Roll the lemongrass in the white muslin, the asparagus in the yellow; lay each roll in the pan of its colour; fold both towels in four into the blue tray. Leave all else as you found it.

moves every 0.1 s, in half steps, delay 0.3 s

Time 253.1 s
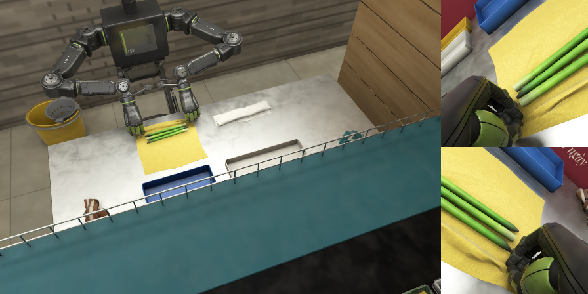C550 R397821546502600498532498405000t516546619i521558623m504560623r487560622l472562609e311764565 L450821564500600499468501595000t516455620i521442623m504441623r488441622l472439609e506764632

R498510504t500504499i500501500m500500501r500499500l500499500 Lt500498500i500499500m500500501r500501500
Rt501511496i500496498m500497499 Lt501492498i500503499m500501500l500501500
R499508502t501509497i500497499m500498500 L501508503t501491497i500504499m500502500
Rt501512495i500494498m500498499 Lt501486494i500508498m500503499
Rt502513494i500493498m500497500l500499500 Lt502485493i500509497m500503499r500501500l500501500
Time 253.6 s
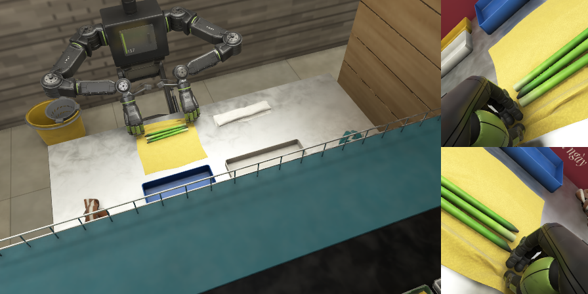C550 R397821547502600498532497405003t516541622i520558624m504560624r488558622l472560609e311764565 L450821565500600498468501595004t516459622i520441624m504440624r488443622l473440609e506764632

Rt502513493i500492497m500497499r500499500 Lt502483492i500510497m500503499
R498508504t503513494i500491497l500499500 Lm500503499r500501500l500501500
Rm500498499r500499500l500499500 Lr500501500l500501500
Lt503486493i499511496m500504499r500502500l500502500
R498508504t503513494i499490497m500497500r500499500l500499500
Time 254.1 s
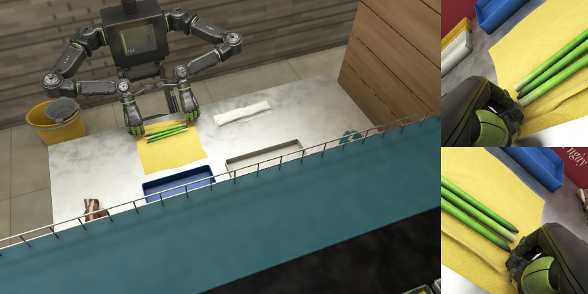C550 R397821546501600498532498405000t515549619i521557623m504556623r487557622l472559609e311764565 L450821564500600498468501595000t515451619i521443624m504444623r488443622l472441609e506764632

Lm500504499
Rm500497499r500499500l500499500
R498508504t503514493i499489496m500497499r500498500l500498500
Lm501504499r500501500l500501500
hold
Lt503485493i499512496
Lm500504498
R498504504i499488496 L500506504
R499500502 L500502504t503484492i499512495m500505498r500501500l501501500
R499496502m500497499 L498498504
R499492502t503514493r500499500 L498492504i499513495
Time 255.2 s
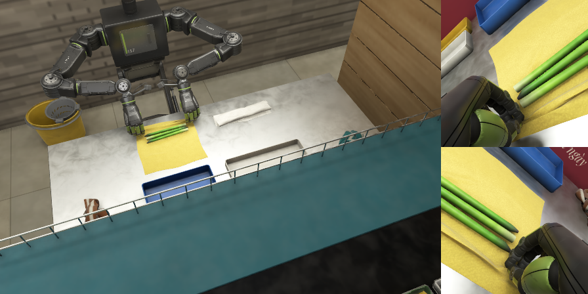C550 R397821546502600498532497405000t515551620i522556624m504554623r487554622l472556609e311764565 L450821564500600498468501595000t515451620i521444624m505445624r488446622l472444609e506764632

R501488503l501499500 L498488504
R501484503i498487495 L501486503
R499484502m501496498l500499500 L501484503m500505498
R500486500t503514493 L499486502l500501500
Rt500492505i499497501m500498502r500495500l500495500 L500490500r500501500
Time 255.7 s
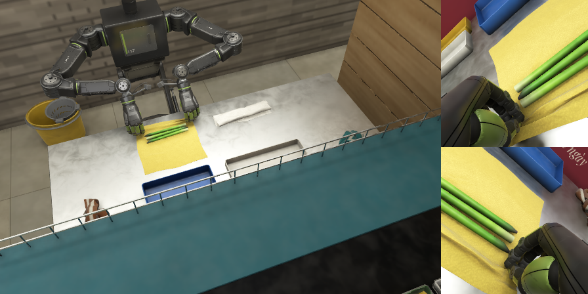C550 R397820546501600499532498405000t515552619i522557625m504553623r487553622l472555609e311763565 L450820565500600499468500595000t515449620i521444625m504445624r488447622l473445609e506763632

Rr500498500l500498500
R499498502i500494500m500498501
Rt501502499i500494498m500499499
Rt501509496i499492496m500497498
Rt500503499i499496498m500499499
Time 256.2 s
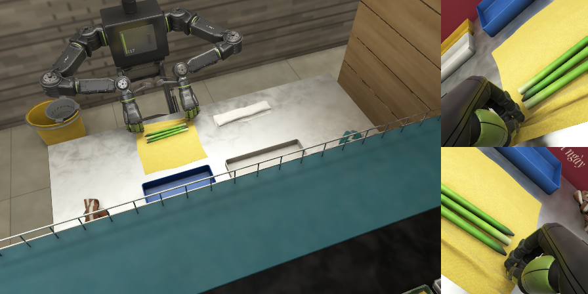C550 R397817546501600499532498405000t515547623i521557626m504552625r487550622l472552609e311761565 L450817564500600499468501595000t514449620i521445625m504446624r488448622l473446609e507762632

Rt500501500m500499500l500501500
Rt501498500i500498499m500501500r500502500l500502500
Rt501492501i500502500m500506500r500507500l500505500
Rt500490501i500504500m500507500r500508500l500505500
R500498504t500488501i500507500m500509500r500508500l500509500
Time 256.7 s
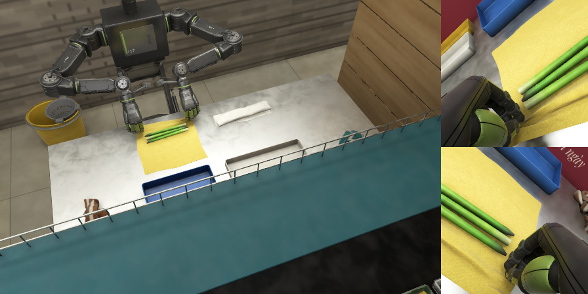C550 R397817546501600499532498405000t515545624i521555626m504551625r487551622l472553609e311761565 L450817564500600499468501595000t514449620i521445625m504446624r488448622l473446609e507762632

Rr500506500
R500500504502500501500t500492500i500507500m500507500r500507500l500508500
R500500504l500506500
R500498504t500493500i500507500m500507500r500507500l500508500
R498498504
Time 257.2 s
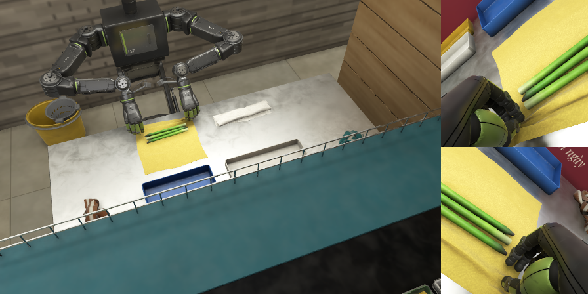C550 R397817547501600499532499405015t515532625i521562625m504562625r487562622l472563609e311761565 L450817564500600499468501595000t514449620i521445625m504446624r488448622l473446609e507762632

R498498504t500493500i500506500m500506500r500507500l500506500
hold
R500498504502500501500t500494500i500505500m500506500r500506500l500506500
R500498504i500504500
R500498504t500496500i500504500m500504500r500504500l501504500
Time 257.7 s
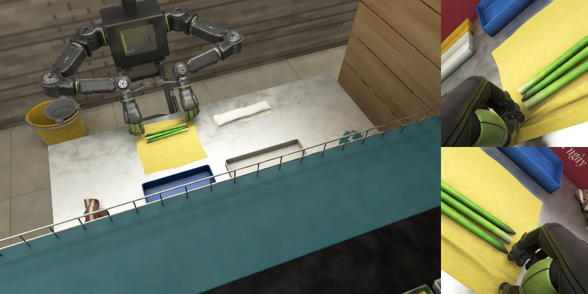C550 R397817547501600500532499405035t515522624i521572625m504572625r487573622l472574609e311762565 L450817564500600499468501595000t514449620i521445625m504446624r488448622l473446609e507762632

hold
Rl500501500
hold
hold
hold
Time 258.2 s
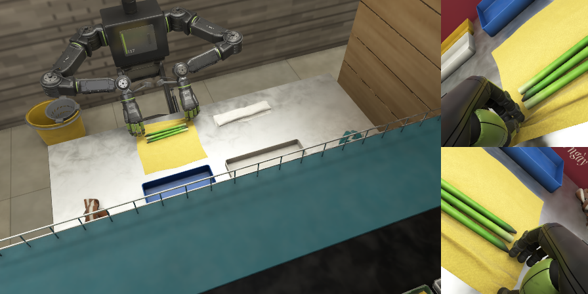C550 R397818548500600500532500405046t514517624i521577626m504577625r487578622l472580609e312761565 L450817564500600499468501595000t514449620i521445625m504446624r488448622l473446609e507762632

hold
hold
R498502499
R496506498
R495508497
R495508497
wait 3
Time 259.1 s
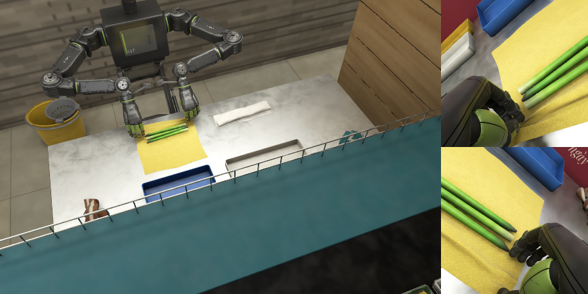C550 R396819547500600500532500405046t514517624i521577626m504577625r487578622l472580609e311762565 L450817564500600499468501595000t514449620i521445625m504446624r488448622l473446609e507762632

R501500503
R499504502
R499506502
R499506502
R499508502
Ri500501500
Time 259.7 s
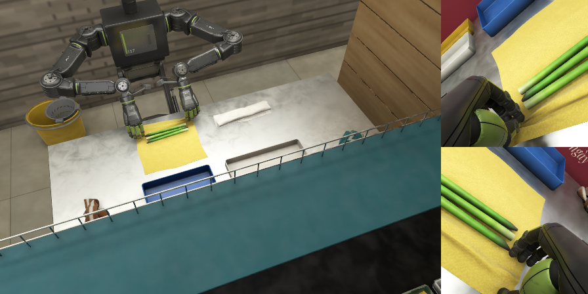C550 R396820547500600500532500405045t514517624i521577625m504577625r487578622l472580609e311763565 L450817564500600499468501595000t514449620i521445625m504446624r488448622l473446609e507762632

Rt501500500m501501501
hold
Ri500502500
hold
Ri499502500
hold
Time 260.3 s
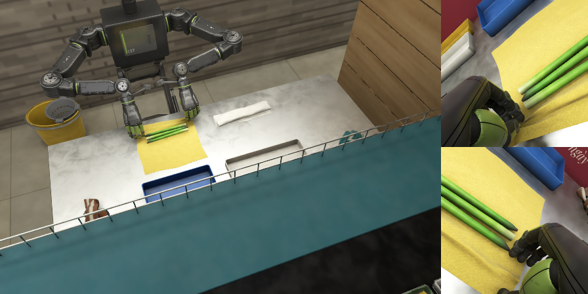C550 R396820547501600500532500405046t515516624i521576625m504577625r487578622l472580609e311763565 L450817565500600499468501595000t514449620i521445625m504446624r488448622l473446609e507762632

Rt501501500m500502501
hold
Ri500500501
Rt501505499i500498500m500500501r500494500l500495500
Rt501516497i500493499m500496499
R498506504t502525495i500487498m500493499l500495500
Ri500488498m500493499r500497500l500497500
R498506504t501513497i500490499m500494500r500495500l500495500
Rt499501500i500496500m500496500r500493500l500494500
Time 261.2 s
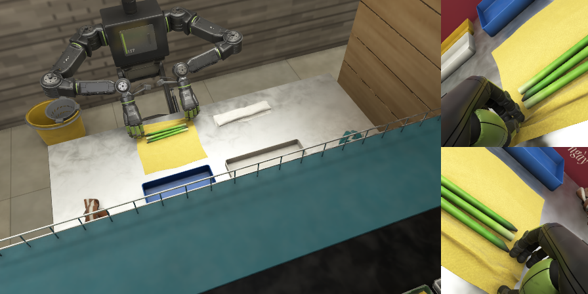C550 R396820546501600499532499405038t516522623i520575625m504575625r487573622l472576609e311763565 L450817565500600499468501595000t514449620i521445625m504446624r488448622l473446609e507762632

Rt499495502i500500501m500498501r500494500l500494500
R498506504t499493503m500499501r500495500l501495500
Rt499493503i500502501l501496500
R498508504t499494502i501503501m500500501r500498500
Rm500501501
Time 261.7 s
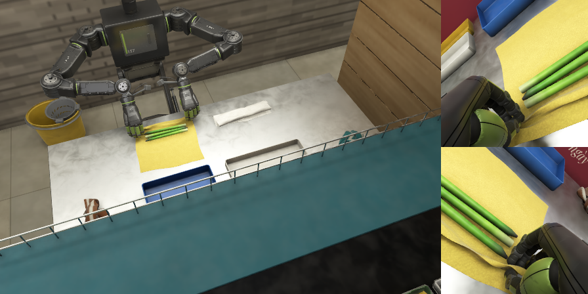C550 R396821546501600500532500405010t516539621i520562623m504565624r487565622l472567610e311763565 L450817565500600499468501595000t514449620i521445625m504446624r488448622l473446609e507762632

Rt500493501i500505501m500503501r500503500l500504500
Rt500490502i500507502m500505502r500507500l500508500
R498506504t500490502i500507502m500506502r500508500l500508500
Rt500490502i500507502
Rt499492501i500507501m499505501
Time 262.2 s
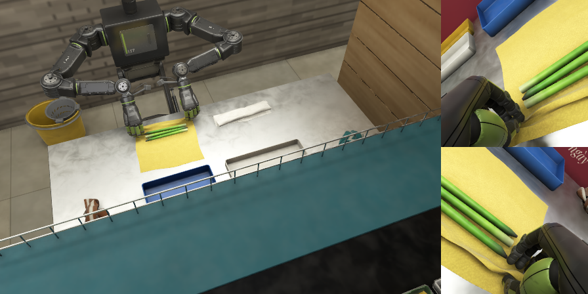C550 R396821546501600500532499405017t515532623i521564624m504565624r487564622l473566610e311763565 L450817565500600499468501595000t514449620i521445625m504446624r488448622l473446609e507762632

Rm499504501
Ri501505501m500504501
Rt500504499i500499500m501500500r500494500l500494500
R498506504t501513498i500494499m500497500
Rt502522495i500489498m500495499
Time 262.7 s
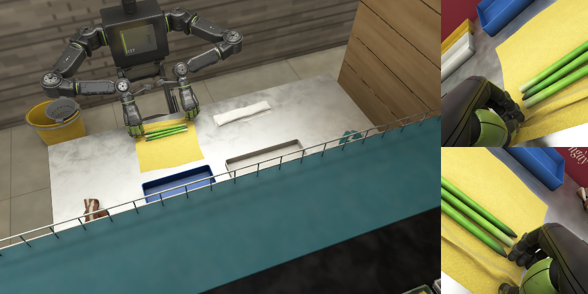C550 R396820547501600500532500405033t515522624i521570625m504570625r487571622l473573610e311763565 L450817565500600499468501595000t514449620i521445625m504446624r488448622l473446609e507762632

R498506504t502524492i500487496m500494498
Rt502519493i500490497m500494499r500497500l500497500
R498504504t501507498i500495499r500497500l500497500
R498504504t500500501i500498500m500499501r500496500l500497500
R499506502t500496502i500499501r500497500l500497500
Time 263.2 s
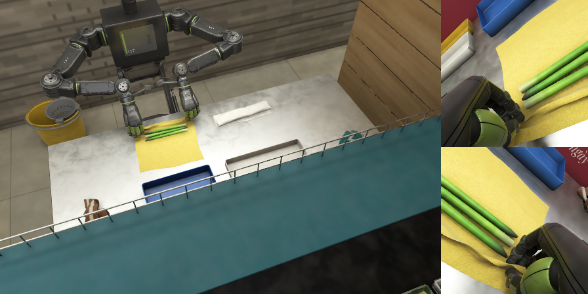C550 R396821547500600500532500405000t516546618i521559623m504563623r487564622l473566610e311763565 L450817564500600499468500595000t514449620i521445625m504446624r488448622l473446609e507762632

Rt500494503i500500501m500501501r500497500l500497500
R498508504t500493503i500502502
Ri500503501
Rt499494502i500504502m500502502r500502500l500502500
R498508504t499496502m500503502r500499500l500499500
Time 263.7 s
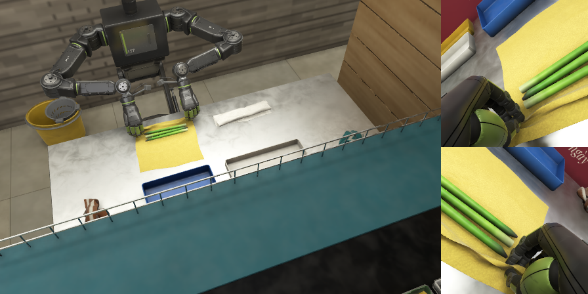C550 R396821546501600500532499405003t516541621i521557623m504561623r487560622l472562610e311763565 L450817565500600499468501595000t514449620i521445625m504446624r488448622l473446609e507762632

Rt500501500i500501501m500501501
R498508504t501508497i500498499m500499500
Rt500506498r500499500l500499500
Rt501510497i500496499m500498500
Rt502517493i499492497m500497499
Rt502518492i499491497m500497499
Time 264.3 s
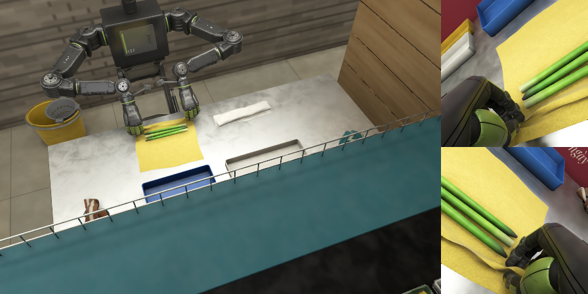C550 R396821547501600500532500405004t516541622i521557624m504561624r487558622l472560610e311763565 L450817565500600499468501595000t514449620i521445625m504446624r488448622l473446609e507762632

Rt502518491i500489496m500497499r500499500l500499500
hold
Rm500498500r500498500l500498500
Rm500497499
hold
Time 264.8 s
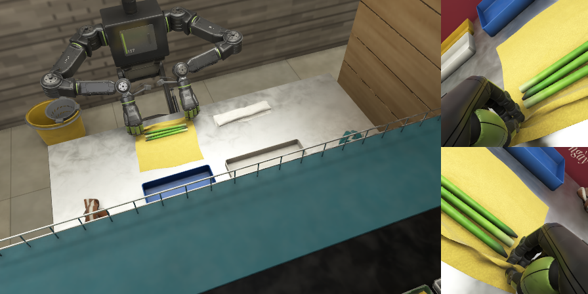C550 R396821547501600500532500405000t515545621i521557624m504557623r487557622l472559610e311763565 L450817565500600499468501595000t514449620i521445625m504446624r488448622l473446609e507762632

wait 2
R498504504 L500494500
R498500504 L500492500
R498494504t503516492 L500490500
R499488502 L500488500
R502482501499500502500i498488496 L501486498
R501480503 L500484496
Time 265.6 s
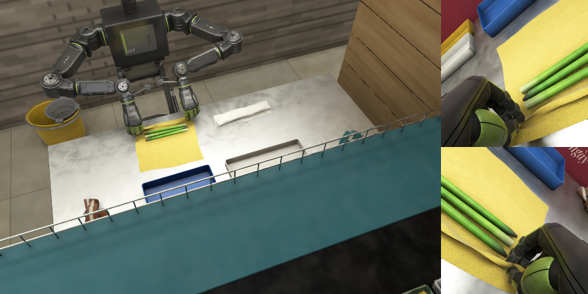C550 R396821547500600500532500405000t515546620i522557624m504557623r487556622l472558610e311763565 L450817564500600499468500595000t514449620i521445625m504446624r488448622l473446609e507762632

R502480501 L500484496
R501480498t504516493m501496499r500499500l500499500 L501484494501500498500
R502478496 L502486492
R501480494t504517492i499487495 L502486492
R501482494m500495498r500499500 L505486491
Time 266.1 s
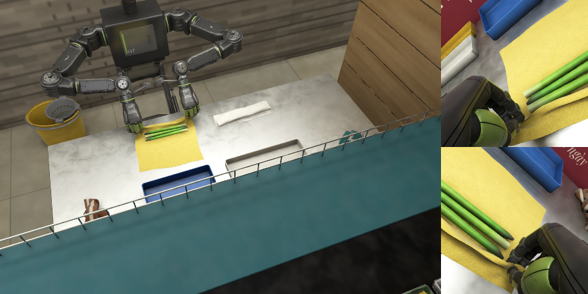C550 R396817546499600500532500405000t514546620i521557624m504558623r487556622l472558610e311761565 L451813563500600499468500595000t514449620i521445625m504446624r488448622l473446609e506760631

R503482495502500501500 L503486490
R503482495 L503488490
R503482495l500499500 L502490492
R503484495t504517492 L502492492
R503484495 L501492494
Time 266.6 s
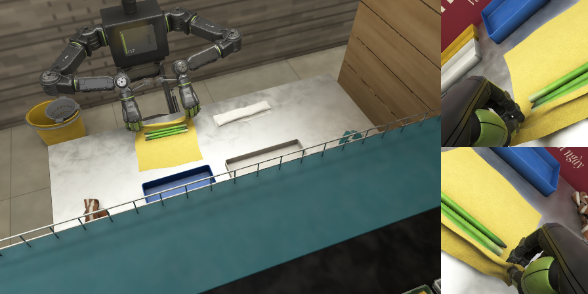C550 R397812545499600501532501405000t514547621i521557625m504558624r487554622l472557610e312759564 L452810560500600500468500595000t514449620i521445625m504446624r488448622l473446609e506758630

R500488496 L502492496
R501490498 L501494498
R501494498 L501496498
hold
R499498502
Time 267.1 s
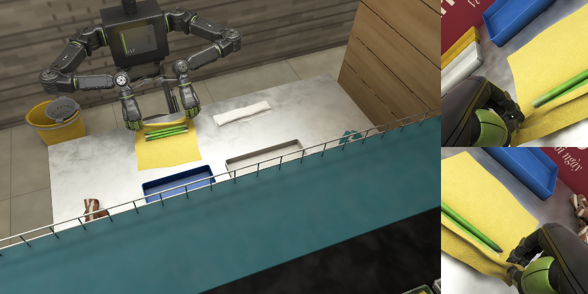C550 R397809543499600501532501405000t514547621i521557625m504558624r487554622l472556609e312757564 L452808558500600500468500595000t514449620i521445625m504446624r488448622l473446609e505757630

hold
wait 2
R501498498502500501500 L499498497504500502500
R502498492504500502500 L502498492505500503500
R504500484508500502500 L503500486508500502500
R506500480510500503500 L505500482512500504500
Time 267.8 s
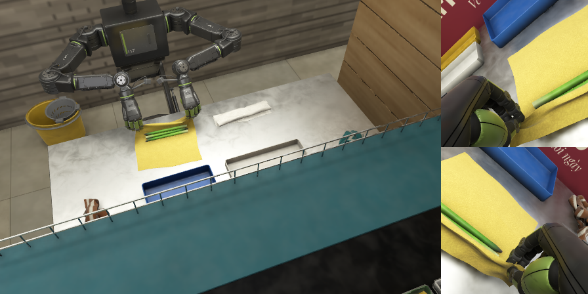C550 R398808543499600501532501405000t514547621i521557625m504558624r487554622l472556609e313757564 L452808557500600500468500595000t514449620i521445625m504446624r488448622l473446609e505757629

R507500479512500504500 L506500480513500505500
R506500476512500504500 L507502479513500505500
R506504476513500505500 L508504477513500505500
R508506477513500505500 L505506478513500505500
R505508478512500504500 L505508478513500505500
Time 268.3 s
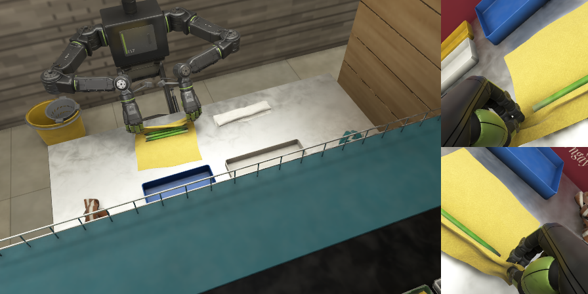C550 R399809538496600509532509406000t514547621i521557625m504558624r487554622l472556609e315756563 L453809554497600509468491594000t514449620i521445625m504446624r488448622l473446609e503757627

R505508478512500502500 L506510480512500504500
R504510479512500502500 L506510480512500504500
R506512480512500504500 L505512482512500504500
R506512480511500506500 L505512482512500504500
R506512480511500506500 L505512482509500505500
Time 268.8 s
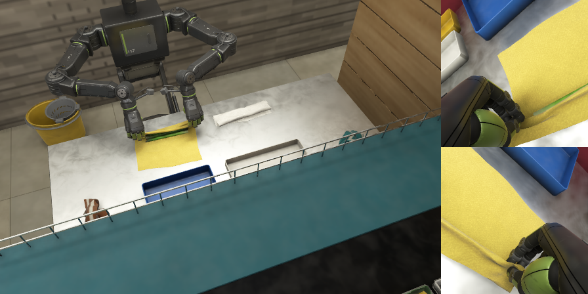C550 R400811532493598521531522408000t514547621i521557625m504558624r487554622l472556609e320757562 L455811548493597522469477592000t514449620i521445625m504446624r488448622l473446609e499757621

R507512483508500502500 L504512484507500504500
R505512487504500500500 L504510488505500503500
R503508490502500501500 L502506492
R502504492 L503504495
hold
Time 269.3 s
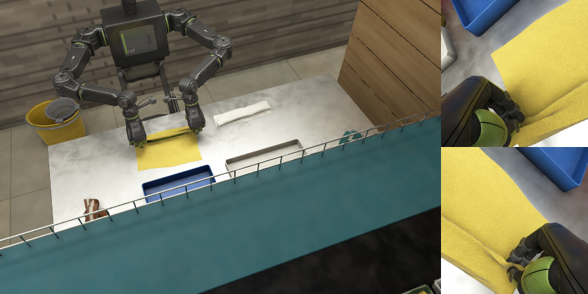C550 R402814527489594531530533411000t514547621i521557625m504558624r487554622l472556609e327758561 L456815543489594531470467590000t514449620i521445625m504446624r488448622l473446609e494759617

hold
L499500502
R499498502
L499498502
hold
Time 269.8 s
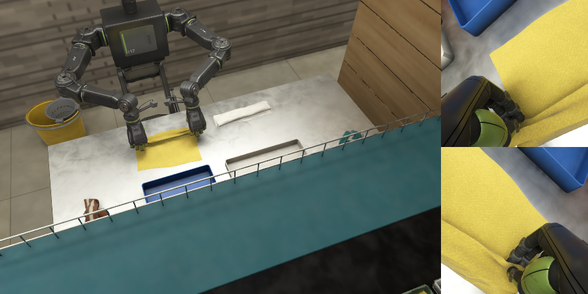C550 R402816525489594532530534411000t514547621i521557625m504558624r487554622l472556609e328759561 L457816541488594532470466589000t514449620i521445625m504446624r488448622l473446609e493760616

hold
Lt504486493
Rt503507496i500492497m500499499r500504500l500504500 Lt503495497i499506497m500499499r499495500l499495501
Rt502490502i500504500m500507501r500512500l500509500 Lt501514503i500494500m500490501r499487501l499490501
Rt501477503i500512500m500512501r500515500l501511500 Lt501527505i500487501m500486502r500482501l499483500
Rt501475504i500514501m500511502r500512500l499513500 Lt501526505i500486501m500488502r501488500l500490500
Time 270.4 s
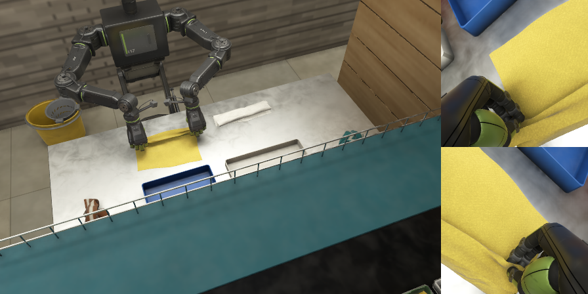C550 R402816525489594532530534411000t514547621i521557625m504558624r487554622l472556609e328759561 L457816541488594532470466589000t514449620i521445625m504446624r488448622l473446609e493760616

Rt500484502m500506501r500507500l500509500 Lt500516502m500492501r501493499l501492499
Ri500503500 Lm500496500r500497499l501495499
Rt500499500
hold
hold
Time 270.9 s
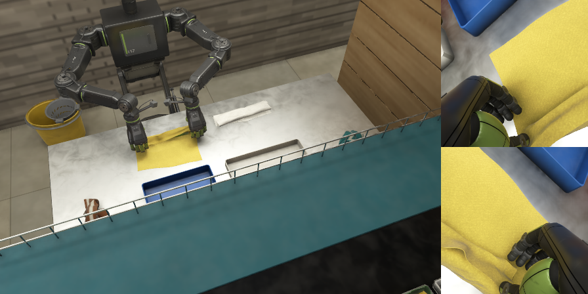C550 R402816525489594532530534411032t515523624i521571625m504570626r487571622l472571610e328759561 L457816541488594532470466589030t515475624i521430625m504431626r488430622l472430610e493760616

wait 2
R500490500498500499500 L500490500498500499500
R499482497496500498500 L501482498495500497500
R501472494492500498500 L505472496493500496500
R501468489488500496500t500499500i500502500m500502500r500501500l500502500 L505468491489500494500t500502500i500498500m500499500r500498500l500499500
R503470477485504494500 L507468474485502494500
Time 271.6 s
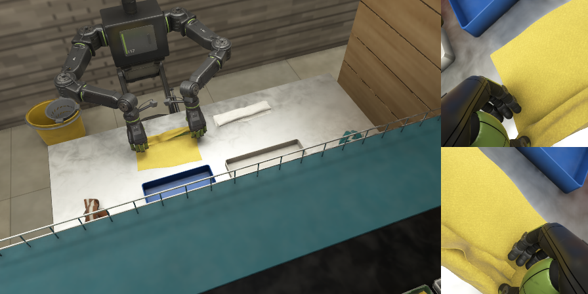C550 R403815524489594531530533411034t515522624i521571625m504571626r487572622l472573610e328759561 L457815541489594531470467590034t515477624i521429625m504429625r487429621l472426609e493760616

R503476463483506493500t500497500i500503500m500503499r500503500l500503500 L507478456483504493500t500503500i500497500m500497500r500497500l500497500
R504486462483506493500 L507486443483508493500
R504494462484506496500t500496500i500503500m500504500r500504500l500504500 L506492436480510494500t500504500i500497500m500496500r500497500l500496500
R504498457482508495500 L509496435480508494500
R506500454480510494500t500497500i500503500m500503500r500502500l500503500 L508502441480508494500t500503500i500498500m500497500r500497500l500498500
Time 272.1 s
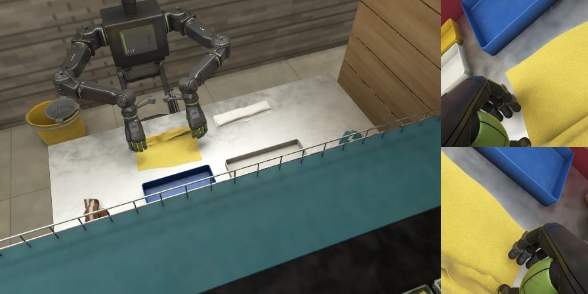C550 R403808517494598519529520406038t515520624i521573625m504573625r487574622l472575610e327756561 L459809533494598520471479593038t515480624i521426625m504427625r487426621l472424609e492757615

R506514458482510495500 L505514451482508495500m500499500l500499500
R503528468486508497500t500499500 L503528463486506497500r500499500
R502532479489504499500 L503532477489504499500
R501528489492502498500 L501528489
R501516498 L499516497496502500500
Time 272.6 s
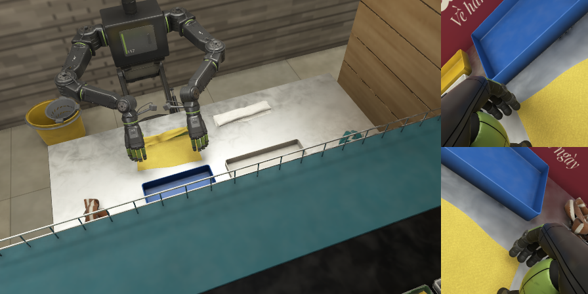C550 R405811505499600504522504403046t515516624i521577625m504577625r487577622l472580610e330757561 L461811516500600504478496597046t515483624i521423625m504423625r487422621l472421609e486759610

hold
hold
hold
hold
hold
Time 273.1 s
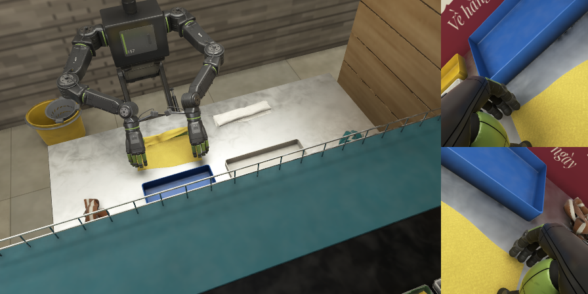C550 R405816502500600500521500402046t515516624i521577625m504577625r487577622l472580610e330761561 L461816513500600500480500598046t515484624i521423625m504423625r487422621l472421609e484762609

R500504500 L497506501
R498510499 L496514498
R497514496 L496516498
R497514496 L496514498
R498508499 L498508499
hold
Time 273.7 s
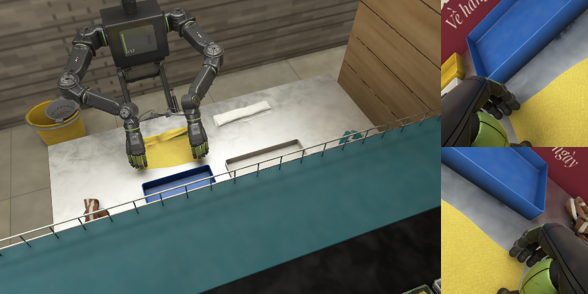C550 R405818502500600500521500402046t515516624i521577625m504577625r487577622l472580610e331762561 L461818512500600500480500598046t515484624i521423625m504423625r487422621l472421609e483764609

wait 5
L501496503
hold
hold
hold
R499500502 L500500504
R499502502 L500504504
R499506502 L499506502
R501506503 L499506502
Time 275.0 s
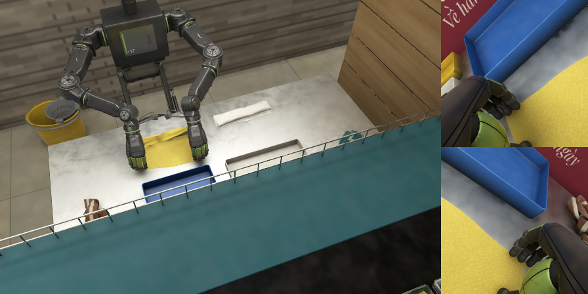C550 R405819501500600500521500402046t515516624i521577625m504577625r487577622l472580610e331763561 L461820512500600500480500598046t515484624i521423625m504423625r487422621l472421609e483764609

R500508504 L501508503
R501510503m500500501 L501508503i499499500
R499510502 L499510502m500499500
Rt501500500
Ri500500501 Li500499500m501499500
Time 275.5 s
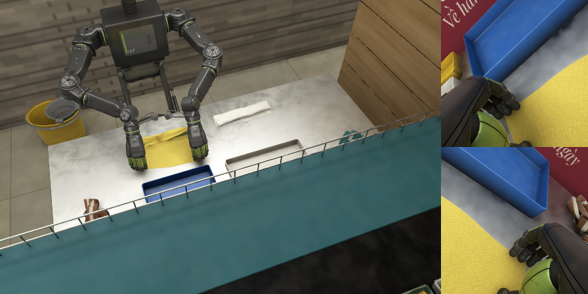C550 R405820501500600499521499402046t514517624i521577625m504577625r487577622l472580610e331763561 L461820512500600499480501598046t515484624i521424625m504423625r487422621l472421609e482765609

hold
Rm501501501
hold
Li500498500
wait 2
Ri500501500 Lm499499500
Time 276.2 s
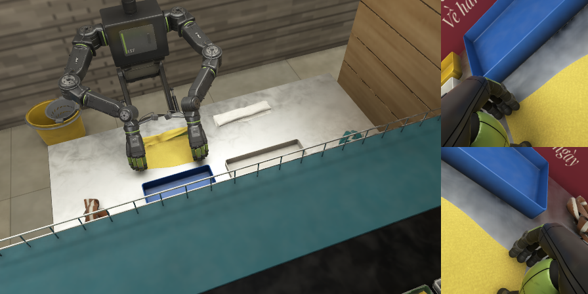C550 R405820501501600498521498402046t515516624i521576626m505577625r487577622l472580610e331763561 L461820512500600499480501598046t515484624i521423625m505423625r487422621l472421609e482765608

R498512504500500500500 Lt501499500i501499501m499499501
hold
R498510504t501501501m499502501
Rm499502500
Li500498500
Lt501500500
hold
Rt502500500
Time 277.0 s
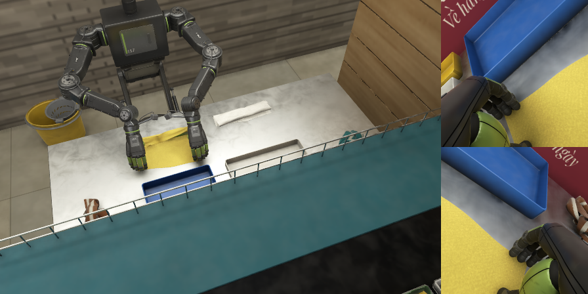C550 R405820501501600498521498402046t515517625i521577626m504578626r487577622l472580610e331763561 L461820512500600499480501598046t515483624i521423626m504423625r487422621l472421609e482765608

Rm500499500
hold
Rt501504500i500497500r500495500l500494500 Lt500495500i500502500m500501500r500506500l500506500
Rt501512498i500494499m500498499 Lt501487498i500507499m500504499
Rt501519496i500490498m500496499 Lt501479496i499511498m500506499r500505500
Rt501518496i500491498m500495499r500497500l501498500 L500508504i499511498m500506499r500504500l500503500
R498508504t501515496i500491498m500494499r500496500l501497500 L500508504t501488497i500508499m500506499r500504500l500504500
Rt499488503i500505502m500499502r500501500l500502500 Lt500499500i500503500m500504500r500505500l500505500
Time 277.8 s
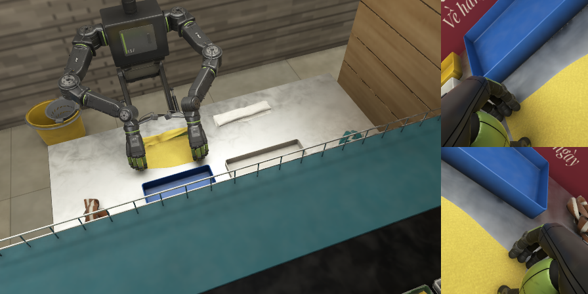C550 R405820501501600499521499402037t515523624i521573625m504576625r487573622l472574610e331763561 L461820512500600499480501598034t516475623i521427625m504426625r487427621l472426609e482765608

Rt499490504i500505502m500502502r500497500l500497500 Lt499514504i501493502m500499502r500499500l500499500
R499498502500500500500t500498501i500501501m500501501r500496500l500496500 L499498502500500500500i501491502m500497502r500497500
Rt501509498i500495499m500498500 Li501491502m500496502
Rt501510498i500494499l500497499 Lt499506501i500494502
Ri500495499r500499500 Lt499505500
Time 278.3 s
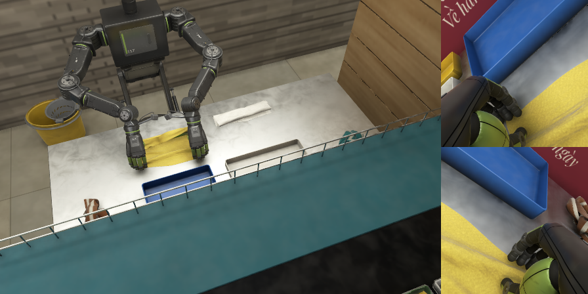C550 R405820501501600498521498402026t515529623i521569625m504572625r487569622l472572610e331763561 L461821512500600499480501598022t516470623i521434624m504432624r487431621l472429609e482765608

Rt500504499m500498500r500498500l500498500 L500502504t499505501m500498501
Ri500498500m500498500r500497500l500498500 Lt500501500
Rt499500500 Lt500499500i500503499m500501499r500505500l501504500
R501502503t499496502i500501501r500501500l500501500 L501506503t501489498i500509498m500504499r500507500l501507500
R501504503t499489503i500504501m500501501r500503500l500503500 Lt502481496i499513497m500506498
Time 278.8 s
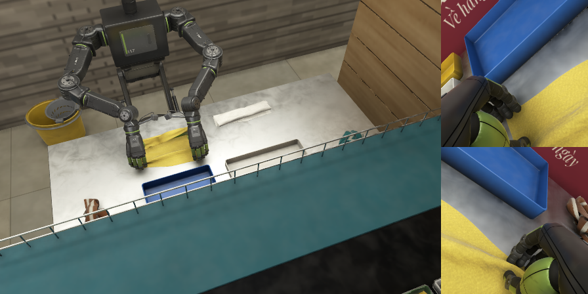C550 R405820501501600498521498402010t516540621i521562624m504568624r487565622l472567609e331763561 L461820511500600498480502598036t515479625i521427626m504428626r487429621l472428609e482765608

R501506503t499487503i500506501r500505500l500504500 L498506504t502476493i499514497m500507498l500503500
Rt500488502i500507501l500503500 L498506504t501484495m500506499r500503500l500502500
R498508504t500489502i500505501m500501501 Lt500497499i500503499r500504500l500503500
R498510504t500489502 L501506503t499505503i500500501m500501501r500504500l500504500
Rt500489502i500502501m500501501 L501508503t499507503i500499501r500503500l500504500
